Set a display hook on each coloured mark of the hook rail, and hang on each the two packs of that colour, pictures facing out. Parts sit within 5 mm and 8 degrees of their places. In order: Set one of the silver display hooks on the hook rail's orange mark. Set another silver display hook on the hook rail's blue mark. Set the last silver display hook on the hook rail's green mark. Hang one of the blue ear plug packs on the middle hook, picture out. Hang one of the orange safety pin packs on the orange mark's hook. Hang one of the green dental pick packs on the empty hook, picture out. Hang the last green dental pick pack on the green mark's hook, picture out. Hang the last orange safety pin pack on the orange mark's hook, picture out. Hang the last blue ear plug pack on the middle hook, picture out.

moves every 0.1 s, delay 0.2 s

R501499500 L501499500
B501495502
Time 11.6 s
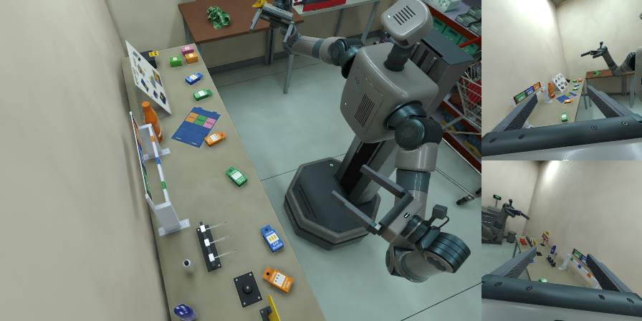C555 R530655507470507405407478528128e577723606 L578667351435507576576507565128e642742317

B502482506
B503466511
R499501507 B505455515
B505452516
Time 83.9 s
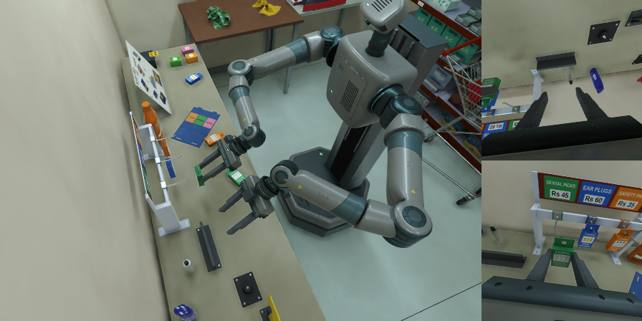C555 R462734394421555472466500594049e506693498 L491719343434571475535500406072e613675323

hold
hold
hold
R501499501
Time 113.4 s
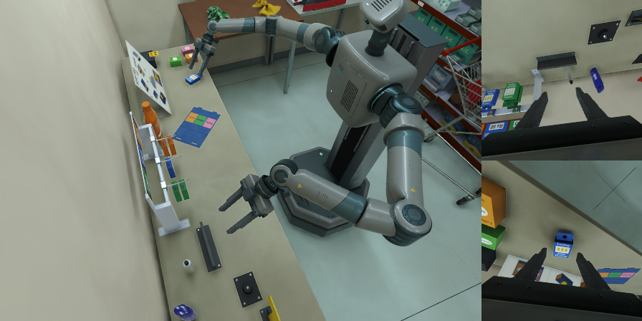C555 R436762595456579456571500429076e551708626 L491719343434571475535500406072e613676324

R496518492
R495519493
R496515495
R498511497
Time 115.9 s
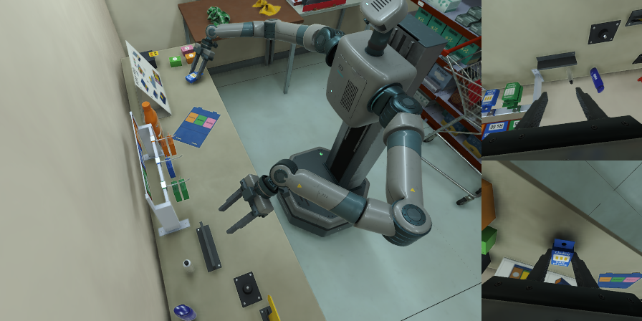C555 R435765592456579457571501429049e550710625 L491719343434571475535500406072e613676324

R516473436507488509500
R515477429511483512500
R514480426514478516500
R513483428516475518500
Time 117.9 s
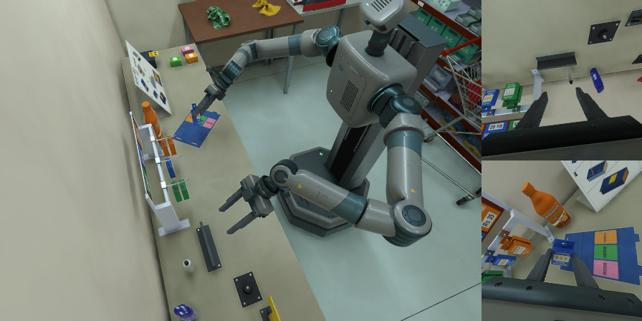C555 R451741481434568468520557580049e515721581 L491719343434571475535500406072e613675323

R506490433527477517500
R505491431527478516500
R505490428526480515500
R504490425522483512500
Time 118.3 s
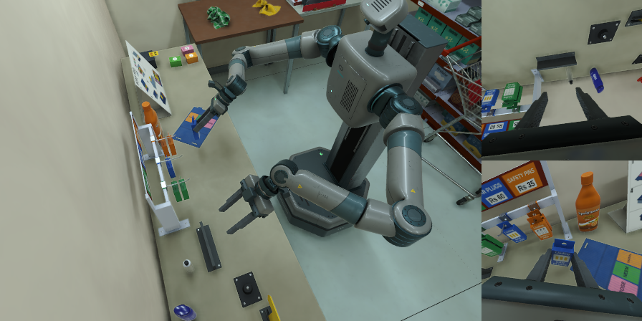C555 R453738458429564471487529595049e506716560 L491719343434571475535500406072e613675323

R502490424518486510500
R498491427512490507500
R495492434507494504500
R492494448503497502500
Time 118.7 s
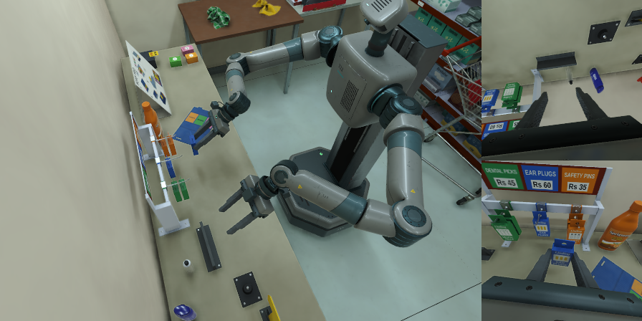C555 R453735432426562473468503595049e501709534 L491719343434571475535500406072e613675323

R490496464
R492497481
hold
hold
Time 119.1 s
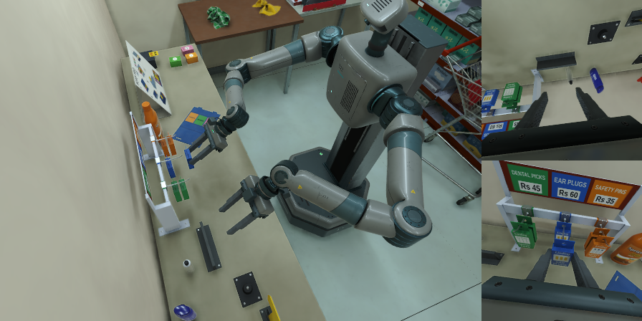C555 R450734417426562473466499594049e502705520 L491719343434571475535500406072e613675323

hold
R500499502
hold
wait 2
R500499503
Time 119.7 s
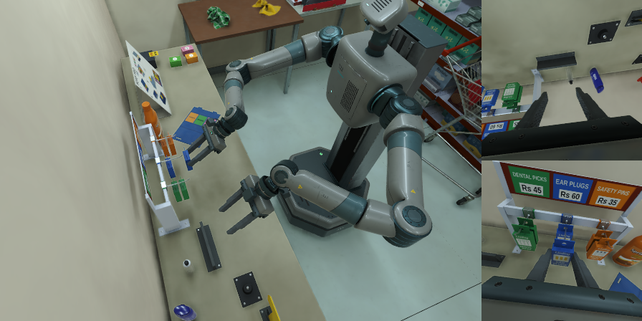C555 R449734417426561473466500594049e502705519 L491719343434571475535500406072e613675323

R499499503
hold
R500499502
hold
hold
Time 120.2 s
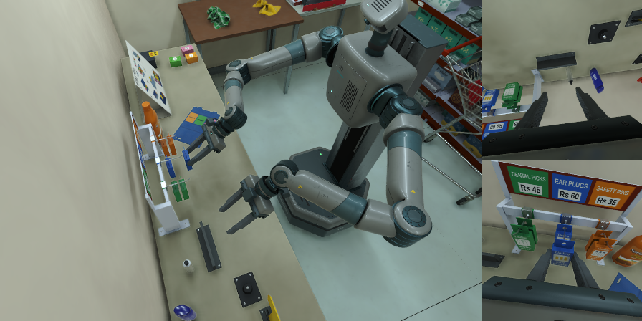C555 R449734417426561473466500594049e502705520 L491719343434571475535500406072e613675323

R498501500
R495504498500500501500
R491506497
R489507496
R487507496
R486507496
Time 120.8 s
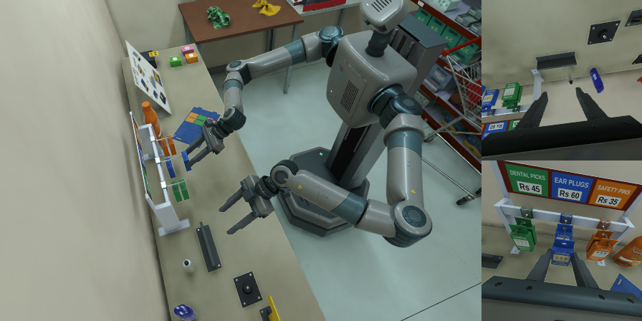C555 R447736416426561473466500594049e502706519 L491719343434571475535500406072e613675323

R486504495
R486501496
R488499496
R491499498
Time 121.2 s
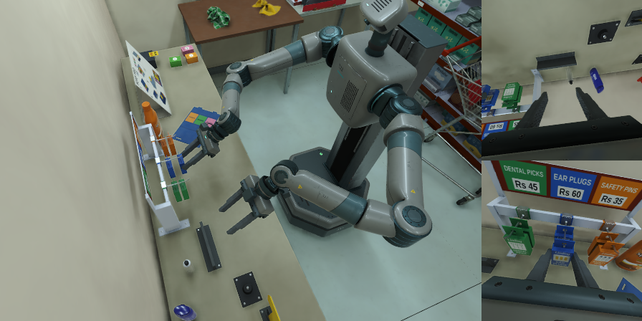C555 R442738415426561473466500594049e503706516 L491719343434571475535500406072e613675323

R495500499
R498501500
hold
hold
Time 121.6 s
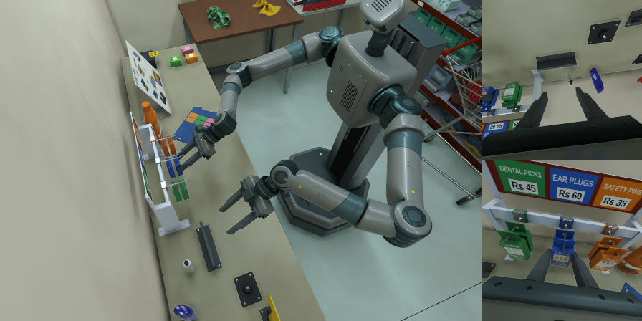C555 R439738413425561473466500594049e503706515 L491719343434571475535500406072e613675323

hold
R500499501500500500523
hold
hold
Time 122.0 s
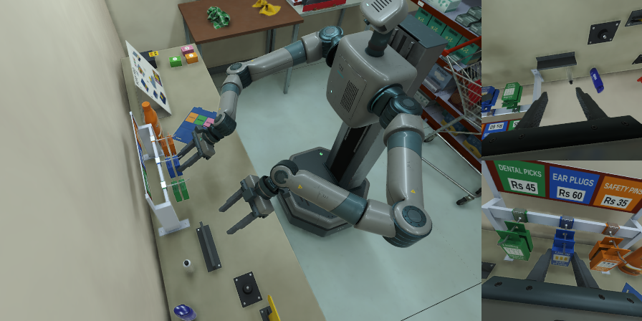C555 R439739413425561473466500594054e503706515 L491719343434571475535500406072e613675323

hold
hold
R501499502
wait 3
R512499505
R524498510
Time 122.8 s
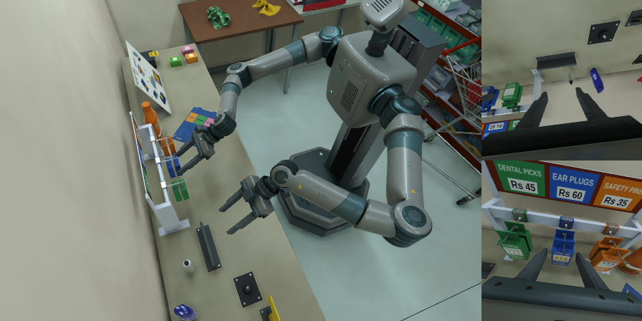C555 R438739413425561473466500594072e503706515 L491719343434571475535500406072e613675323

R538495517
R545490523
R549484528
R549479532e497502524
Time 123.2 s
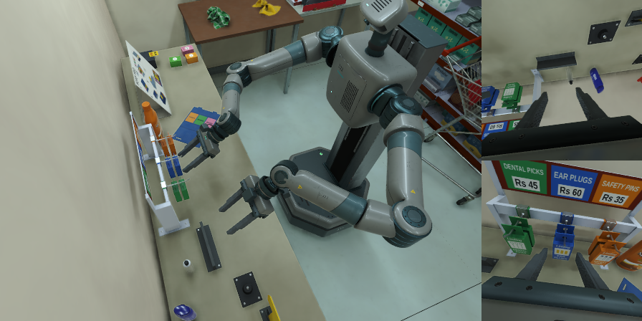C555 R447738417425561473465500594072e503708521 L491719343434571475535500406072e613675323

R541478529e498501518
R531482523e498499513
R518488514
R508494507
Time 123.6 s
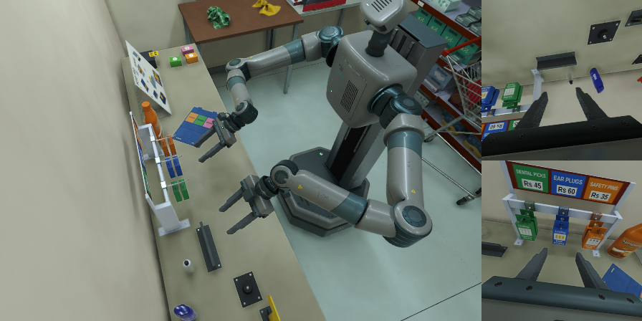C555 R462732426425560472465500594072e502708528 L491719343434571475535500406072e613675323

hold
hold
hold
hold
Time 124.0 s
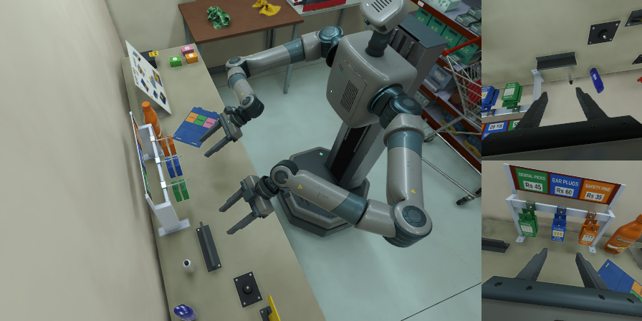C555 R465730428425561473466500594072e501707528 L491719343434571475535500406072e613676323

hold
R501499501
hold
hold
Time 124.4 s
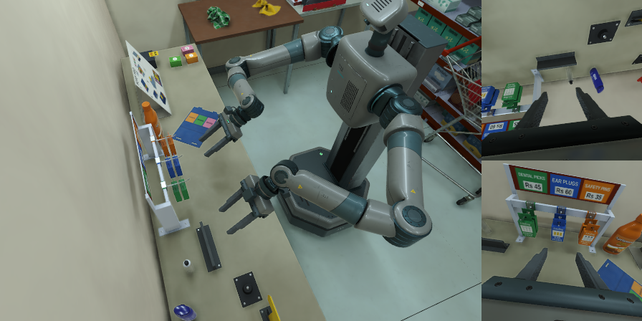C555 R465730428425561473466500594072e501707528 L491719343434571475535500406072e613676323

hold
hold
hold
hold
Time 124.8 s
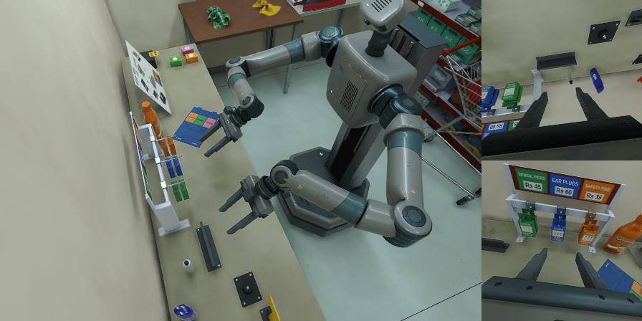C555 R465730428425561473466500594072e501707528 L491719343434571475535500406072e613676323

done
